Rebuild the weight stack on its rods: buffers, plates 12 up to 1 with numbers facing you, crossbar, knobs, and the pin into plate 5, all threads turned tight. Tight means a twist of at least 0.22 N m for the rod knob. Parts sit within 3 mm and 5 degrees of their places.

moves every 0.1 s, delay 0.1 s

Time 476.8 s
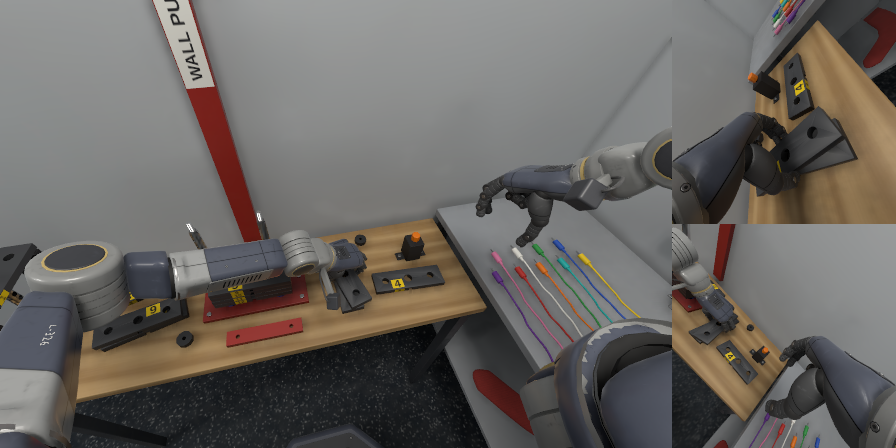C548 R571592332499600500454500589063t516507625i524586626m506586626r490540566l478539559e622565246 L505658349493597522411503456049t515485624i524420626m506420625r490460564l479461558e417582297 E488548

L500495498t503462489i498522496m499521495r500500497l501500497
L500489498e498491502
L499477499500499500500i498521496m499520494r500500497l500500498e498485504
L498464499500497499500t502461488r500499497l500500498e495482503
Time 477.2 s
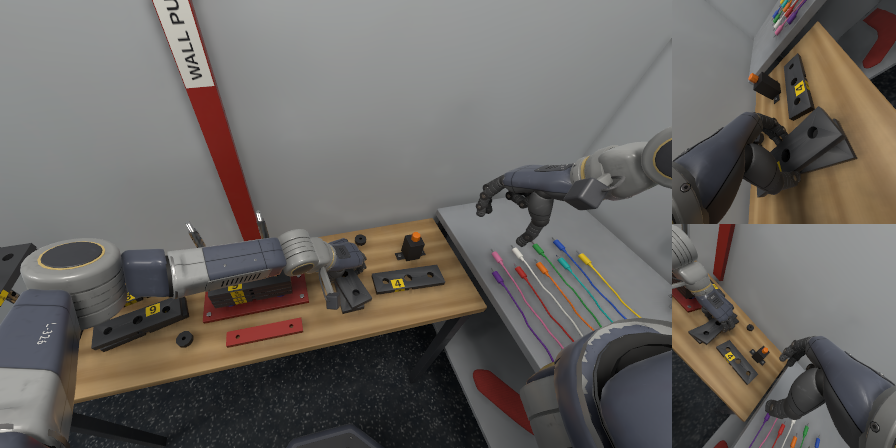C548 R571592332499600500454500589063t516507625i524586626m506586626r490540566l478539559e622565246 L505654348493597521411503455048t516485625i524422626m506421626r490460560l479461554e417579297 E488548

L496451498501493500500e491478501
L493444496500487500500e491474501
L491442496500483500500i498520496r500499498l500499499e493474501
L490443497500482500500e498473502
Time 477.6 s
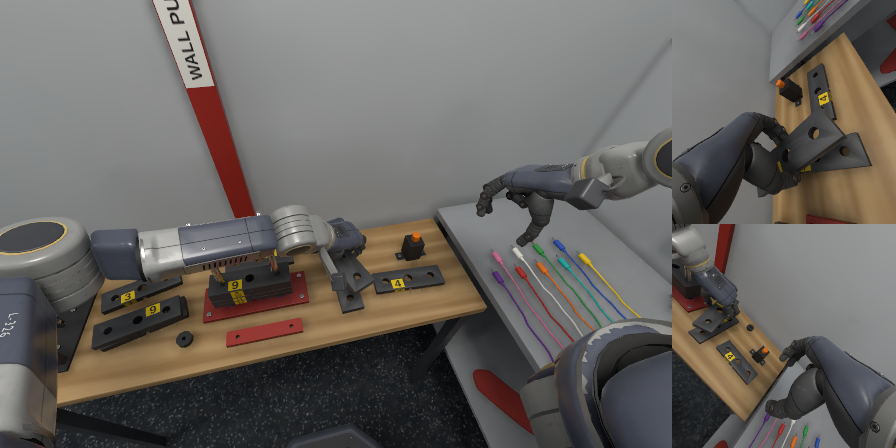C548 R572592332499600500454500589063t516507625i524586626m506586626r490540566l478539559e622565246 L502635348490597520418504442048t516485625i524422626m506422625r490459558l479461553e413572297 E488548

L491442497500482500500e499469502
L490442497500482500500r499499499l500499499e503468502
L490443496500482501500e503469501
L490443496500482501500e508467501
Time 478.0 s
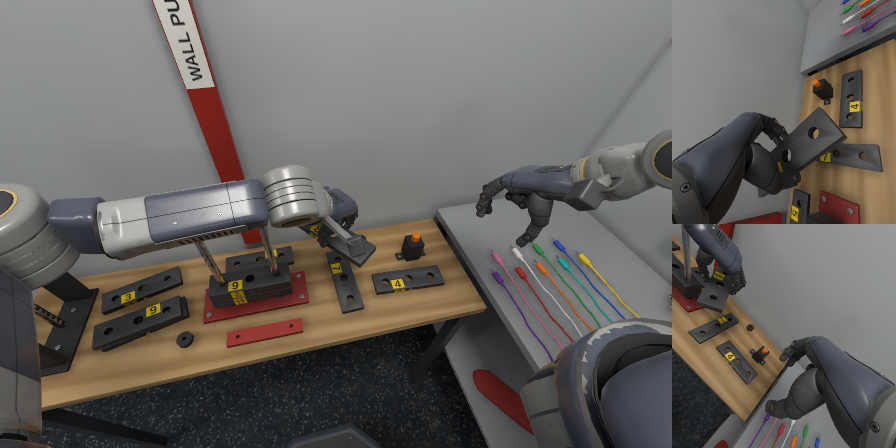C548 R572592332500600500454500589063t516507625i524586626m506586626r490540566l478539559e622565246 L497609347484597516440504420048t516485625i524422626m506422625r490458556l478459551e412556298 E488548

L490443496500482501500e507465499
L490443497500482500500e509466498
L485450496500482500500e506471496
L477460494500482501500e500476493
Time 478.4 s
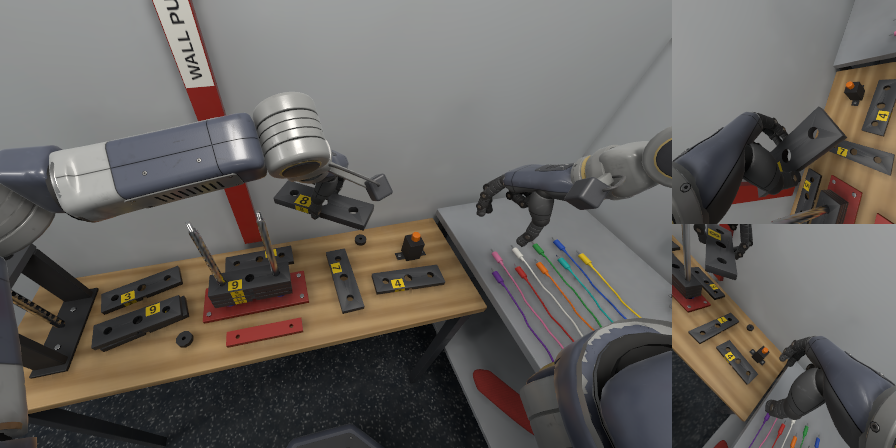C548 R572592332499600500454500589063t516507625i524586626m506586626r490540566l478539559e622565246 L492586345480597511465504407048t516485625i524422626m506422625r490458556l478459551e415542296 E488548

L467474493500481501500e491482490
L457488491500481500500e481490487
L450499489500482500500e474495484
L448504488500482500500e472499482
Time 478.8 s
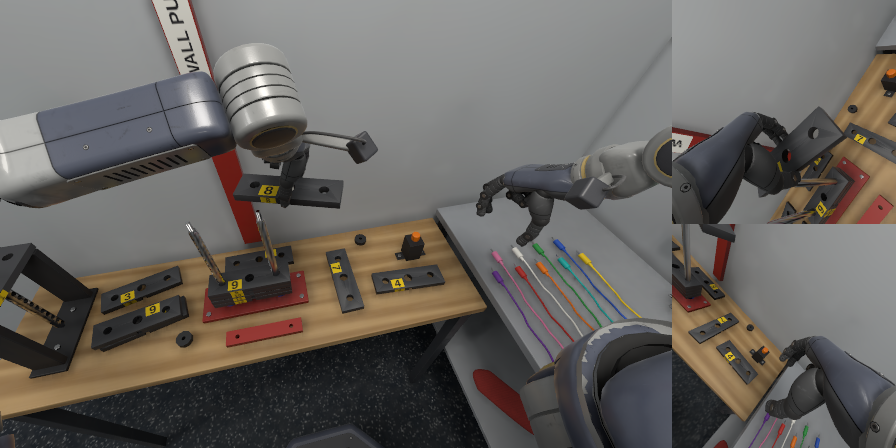C548 R571592332499600500454500589063t516507625i524586626m506586626r490540566l478539559e622565246 L474581342478597505493504400048t516485625i524422626m506422625r490458556l478459551e407537291 E488548

L450505488500483501500e474500481
L454505488500484501500t501460487r500499499l500499500e476500481
L463503490500487501500e481500484
L475501493500491500500e488500489
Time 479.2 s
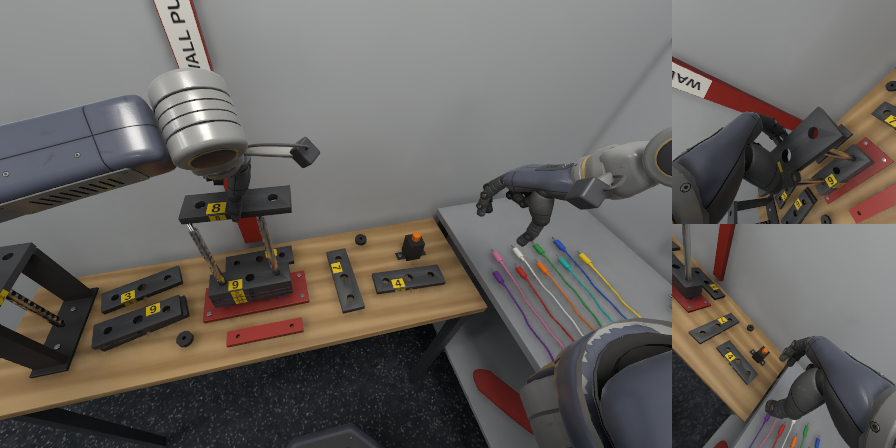C548 R572592332500600500454500589063t516507625i524586626m506586626r490540566l478539559e623565246 L454584337477597500516504401048t516485625i524421626m506421625r490457556l478458551e396538282 E488548

L486499496499495500500e494499494
hold
hold
hold
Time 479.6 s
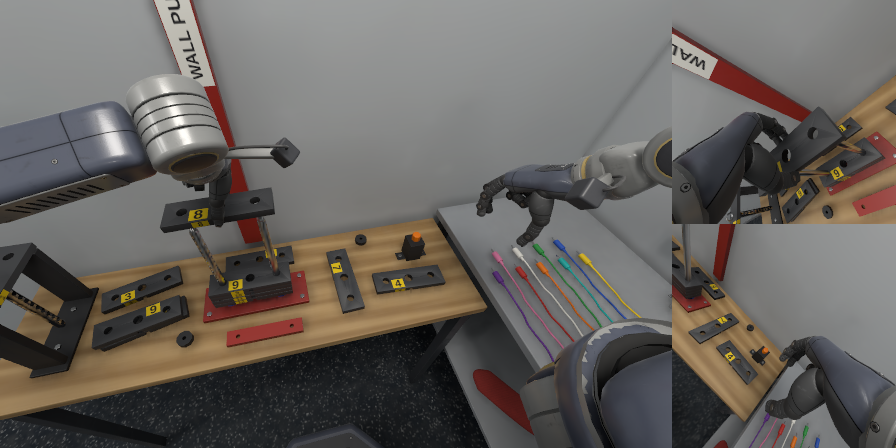C548 R572592332500600500454500589063t516507625i524586626m506586626r490540566l478539559e623565246 L450585337477597498521503402048t515485625i524421626m506421625r490457556l478458551e395538281 E488548

L500496498
hold
hold
hold
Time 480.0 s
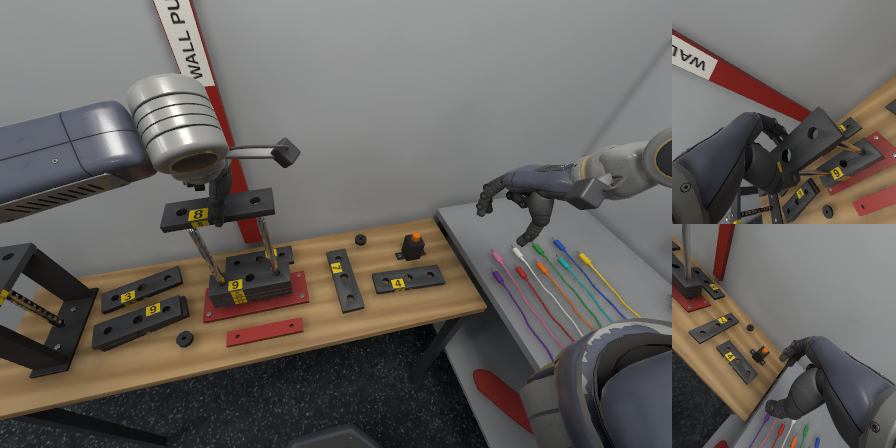C548 R572592332500600500454500589063t516507625i524586626m506586626r490540566l478539559e623565246 L450584337477597498521503402048t515485625i524421626m506421625r490457556l478458551e395538281 E488548

hold
hold
L499497498
hold
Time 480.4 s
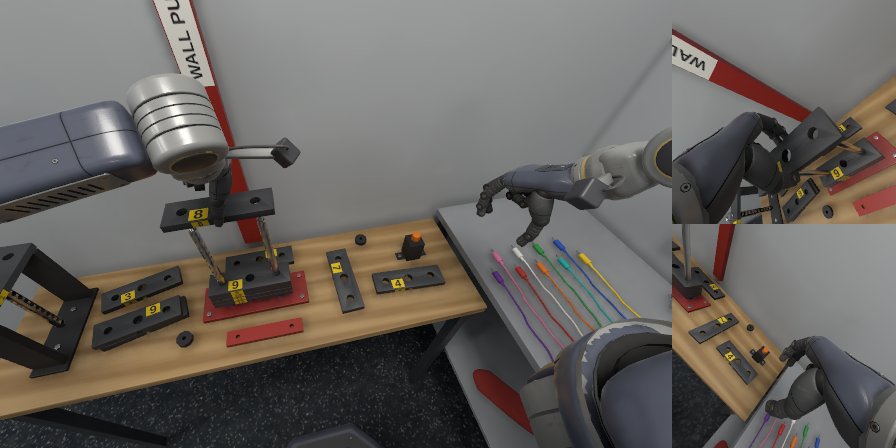C548 R572592332500600500454500589063t516507625i524586626m506586626r490540566l478539559e622565246 L450584337477597498521503402048t515485625i524421626m506421625r490457556l478458551e394538281 E488548

hold
hold
L501502499500500501500
L501509499
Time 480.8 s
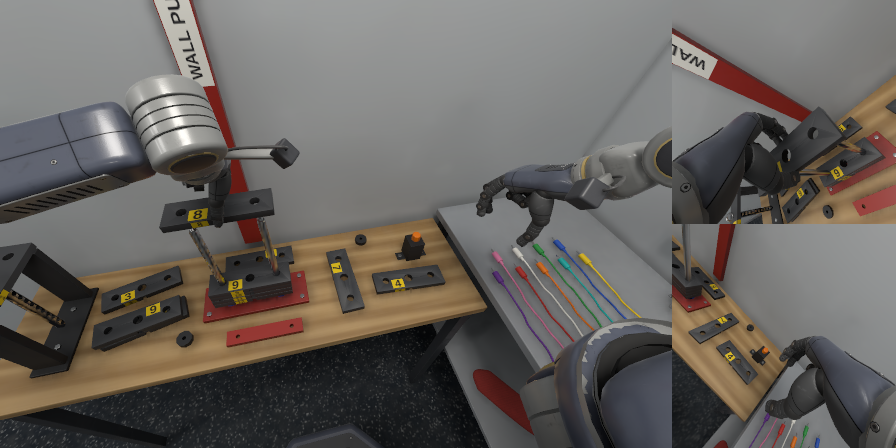C548 R572592332500600500454500589063t516507625i524586626m506586626r490540566l478539559e623565246 L450585337477597498521503402048t515485625i524421626m506421625r490457556l478458551e394538281 E488548

L501513499499500501500
L500514499
L499514499
L500515498e499507502
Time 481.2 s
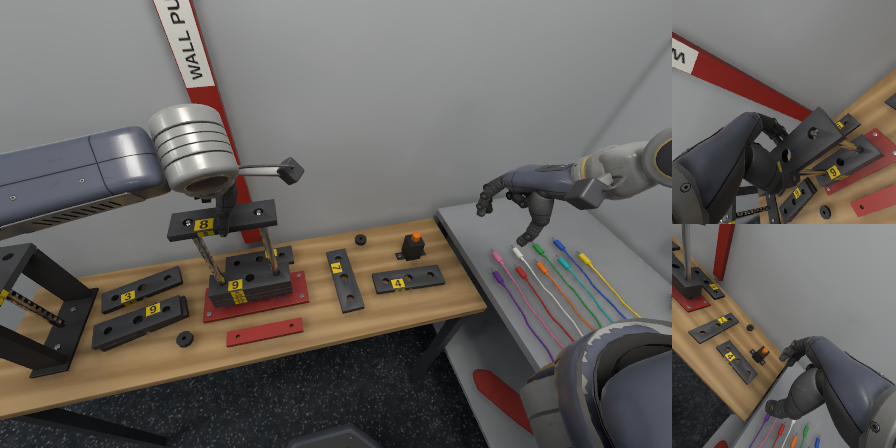C548 R572592332500600500454500589063t516507625i524586626m506586626r490540566l478539559e622565246 L450592337476597497521502402048t515485625i524421626m506421625r490457556l478458551e395541282 E488548

L500519498e500509503
L500525498e500513504
L500533498e499516504
L500539498e500520505
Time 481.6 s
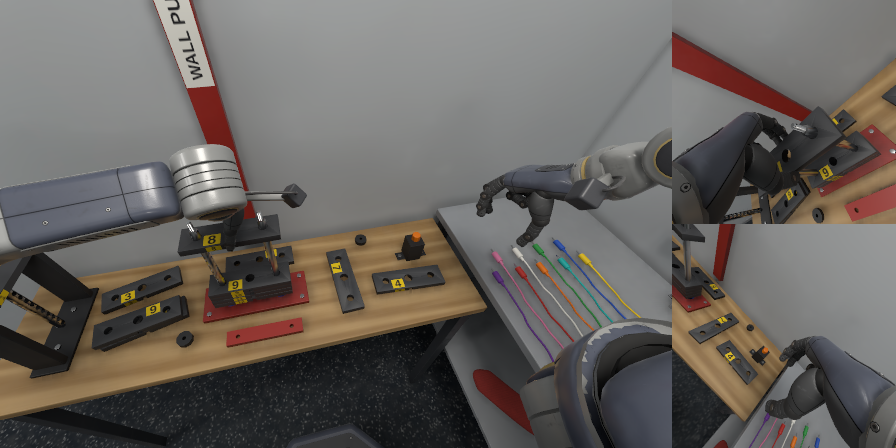C548 R572592332500600500454500589063t516507625i524586626m506586626r490540566l478539559e622565246 L450604337476597497520502402048t515485625i524421626m506421625r490457556l478458551e395546284 E488548

L500540498e503520506
L499541498e502520505
L499539498501499500500e504523505
L500537498e504522505
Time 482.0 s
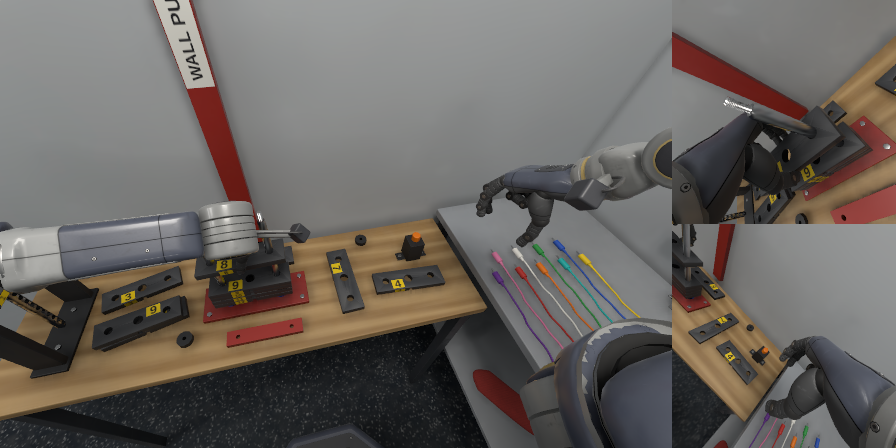C548 R572592332500600500454500589063t516507625i524586626m506586626r490540566l478539559e622565246 L450623337476597497521502402048t515485625i524421626m506421625r490457556l478458551e395555286 E488548

Re500498502 L500530498e503517503
L499520498e503511502
L499512498e502508501
L499506498e502504501
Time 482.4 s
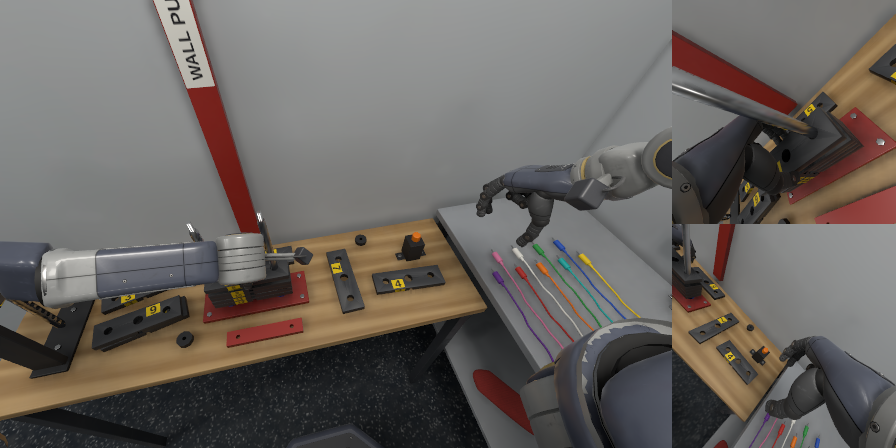C548 R572592332500600500454500589063t516507625i524586626m506586626r490540566l478539559e623565246 L451637337476597497521503402048t515485625i524421626m507421625r490457556l478458551e397564287 E488548

L500502499
hold
hold
hold
L499500498t501479496i499510498m500510497
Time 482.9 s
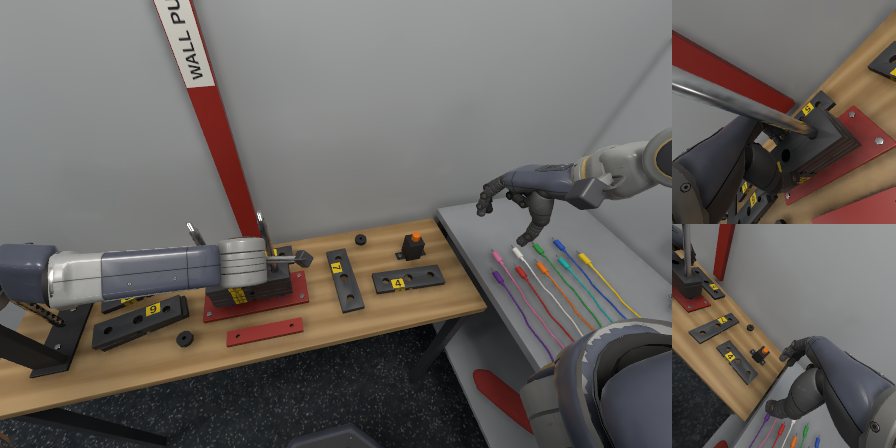C548 R572592332500600500454500589063t516507625i524586626m506586626r490540566l478539559e623565246 L451638337476597497521503402048t515485625i524421626m506421625r490457556l478458551e397564288 E488548

Lt500499500i500500501m500501500
Lt500501500i500498500m500499500
Lt500502500i500498500m500498500
Lt500503500i500497500m500497500
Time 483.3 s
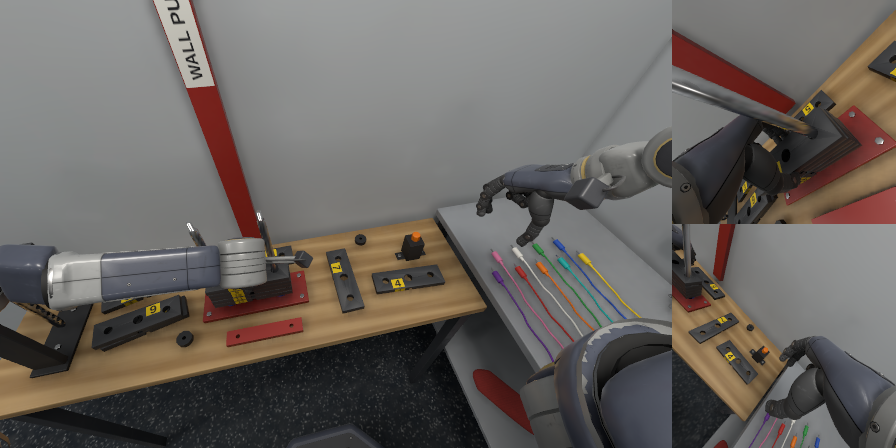C548 R572592332500600500454500589063t516507625i524586626m506586626r490540566l478539559e622565246 L450638337476597498521503402053t515487625i524419626m507419626r490457556l478458551e397565288 E488548

Lt500509500i500493500m500493500r500501502l500501501
L500499499t500510500i500491500m500490500r501504504l501502505
Lt500506500i500496500m500495500r500501505l501501503
Lt500501500m499500500r500501503l501502503
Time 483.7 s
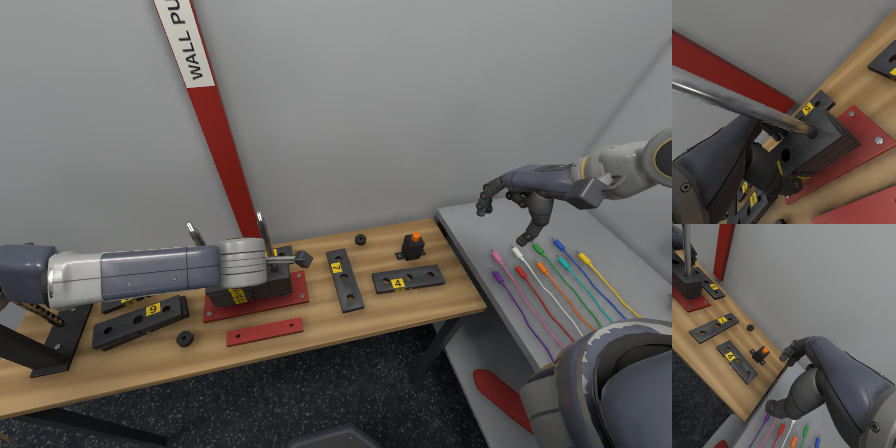C548 R572592333499600500454500589063t516507625i524586626m506586626r490540566l478539559e622565246 L450638337476597498521503402070t515496625i524411626m507410626r490460559l478460554e397565288 E488548

Lt500499500m500502500r500499504l501502503
hold
Lt500499500r500499503
Lr500500502l500500501
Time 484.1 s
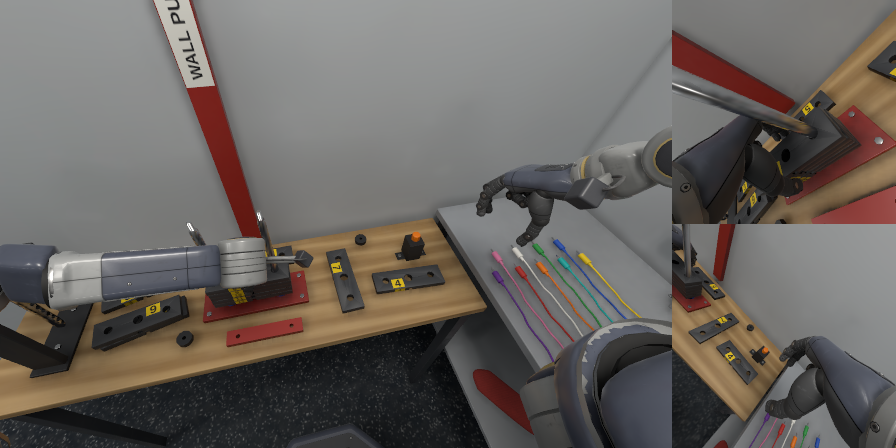C548 R572592333499600500454500589063t516507625i524586626m506586626r490540566l478539559e622565246 L450638337476597497521503402069t515495625i524411626m507411626r490459564l479462558e397565288 E488548

Ll500500501
Lr500501501
Lr500501501l500499501
hold
Ll500499501
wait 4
L499494499
L499485498
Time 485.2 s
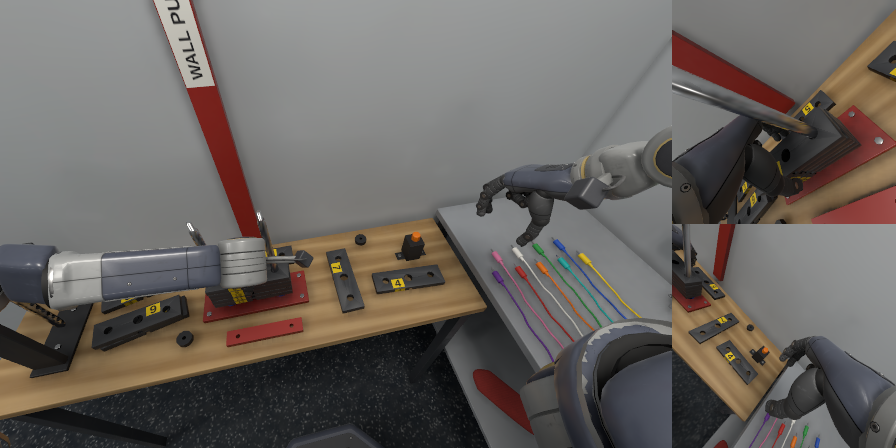C548 R572592333499600500454500589063t516507625i524586626m506586626r490540566l478539559e622565246 L450638337476597497521503402068t515495625i524411626m507411626r490460566l478461560e397565288 E488548

L501479490
L504478477501500499500e494488496
L510480466503501498500e497489497
L517484458503501497500e502497501
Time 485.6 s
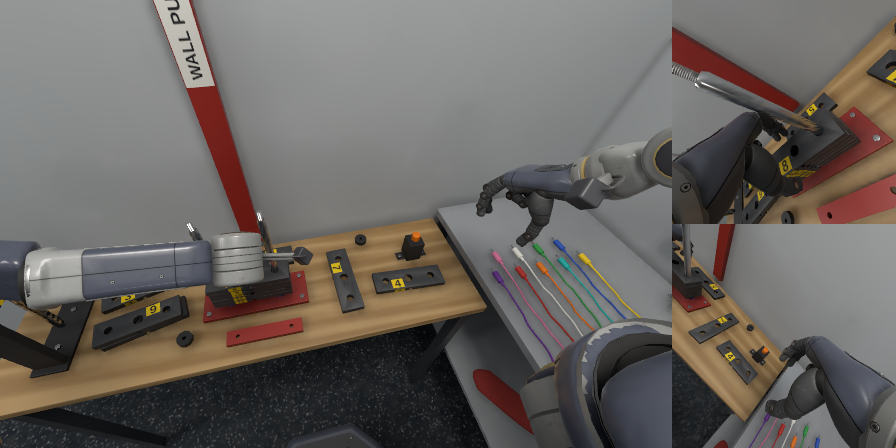C548 R572592332500600500454500589063t516507625i524586626m506586626r490540566l478539559e622565246 L452629330477597499521504402068t515495625i524411626m507411626r490460566l478461560e395560286 E488548

L527490462504500496500e513505512
L538496476505500496500
L545503493505501496500
L546510509504501496500e542515524
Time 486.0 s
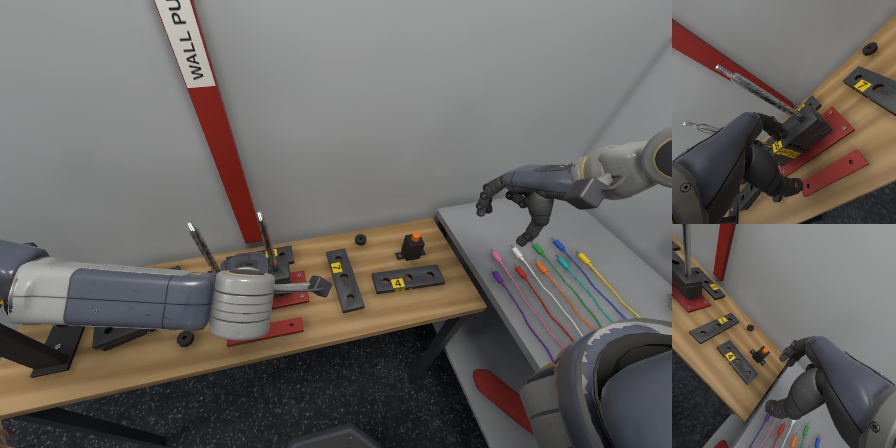C548 R572592333500600500454500589063t516507625i524586626m506586626r490540566l478539559e623565247 L464625318482598506520509403068t515495625i524411626m507412626r490460566l478461560e401562292 E488548

L543513521503501497500e539513519
L540514527503501497500e536514514
L537515530503500497500e533513511
L534517532504500497500e532510509
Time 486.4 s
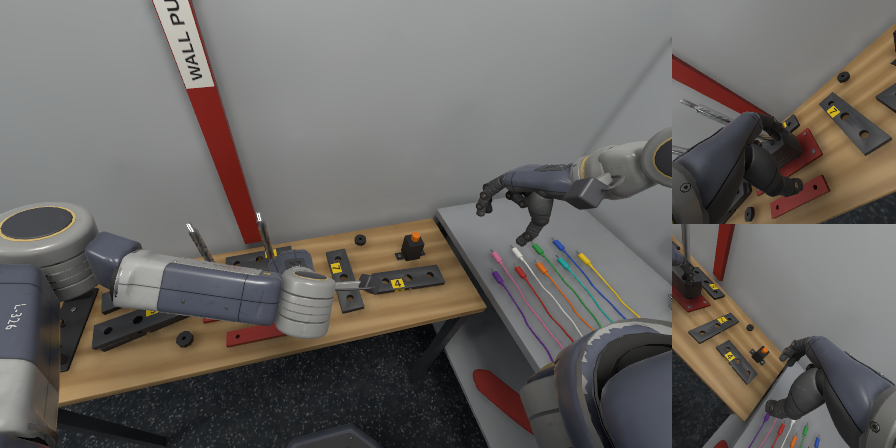C548 R572592333500600500454500589063t516507625i524586626m506586626r490540566l478539559e622565246 L483631326487599511520513403068t515495625i524411626m507412626r490460566l478461560e418569300 E488548

L531518535504501497500
L528520537504501497500
L522522538504501496500
L514524539504501496500e517512500
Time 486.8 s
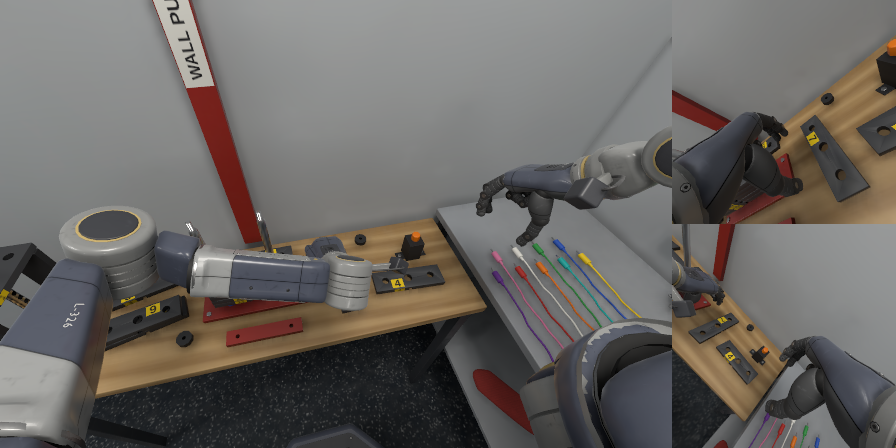C548 R571592333500600500454500589063t516507625i524586626m506586626r490540566l478539559e622564246 L499640344491598516520518404068t515495625i524411626m507412626r490460566l478461560e434576303 E488548

L507521535504501497500e514509500
L501515525e507508499
L497509514502500498500e501505499
L497503506e498502499
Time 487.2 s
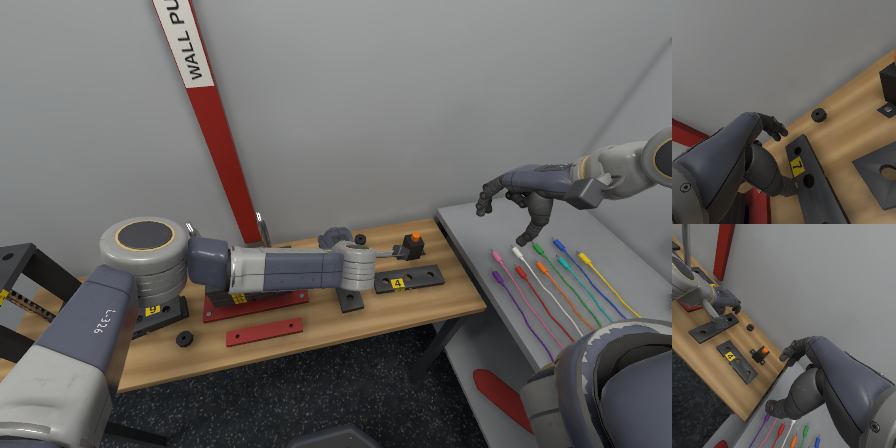C548 R571592332499600500454500589063t516507625i524586626m506586626r490540566l478539559e622564246 L503649357494598520520520404068t515495625i524411626m507412626r490460566l478461560e438579303 E488548

hold
L499499499500500500500
hold
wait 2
L499505499
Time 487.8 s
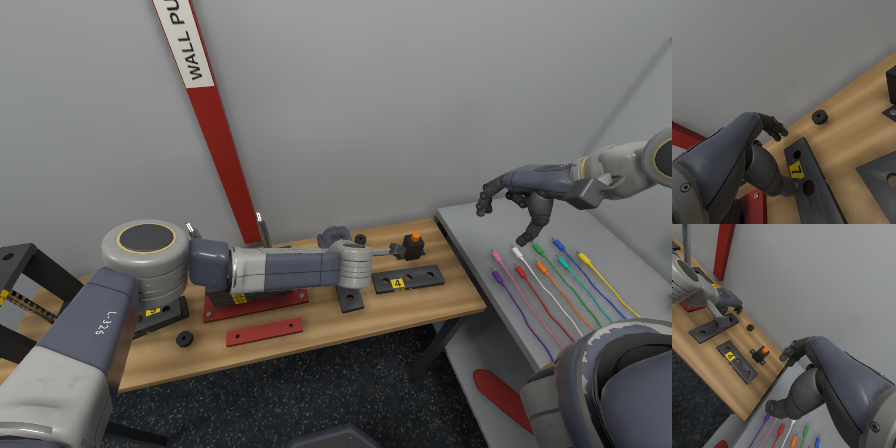C548 R571592332499600500454500589063t516507625i524586626m506586626r490540566l478539559e622564246 L502650358495598520520521404068t515495625i524411626m507412626r490460566l478461560e438579303 E488548

L500512499
L500515499
L500513499
L499511500
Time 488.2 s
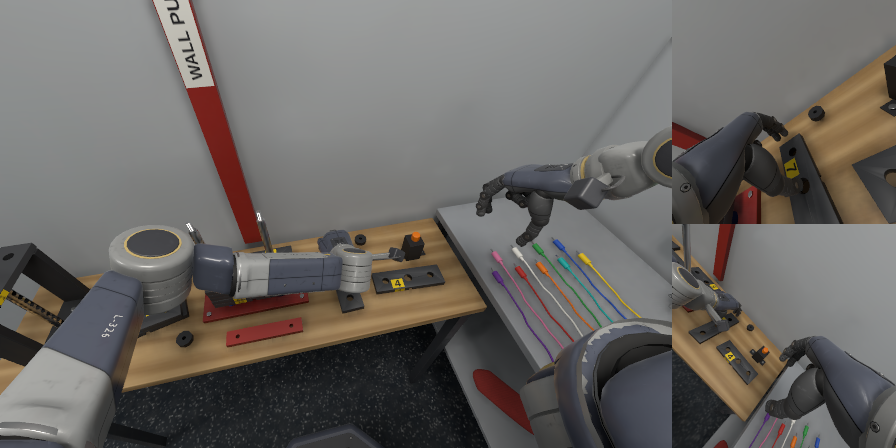C548 R571592332499600500454500589063t516507625i524586626m506586626r490540566l478539559e622564246 L503655358495598520520521404068t515495625i524411626m507412626r490460566l478461560e439582302 E488548

L499510498
L501505493
L502501488e501500500
L503500483i500500499e502499501
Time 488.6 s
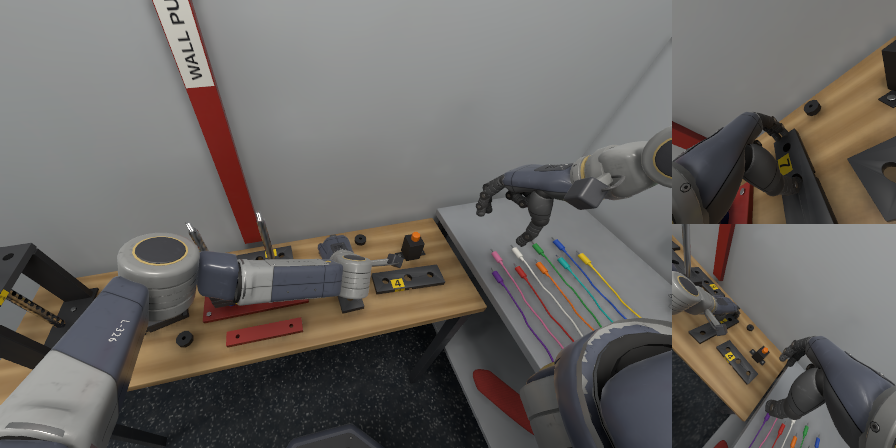C548 R571592332500600500454500589063t516507625i524586626m506586626r490540566l478539559e622564246 L503658357495598521520521404064t515491625i524411626m507412626r490460566l478461560e440584301 E488548

L504500481t500506499e502500500
L504500483t500507499
L503500486t500507499
L501497493t500507499
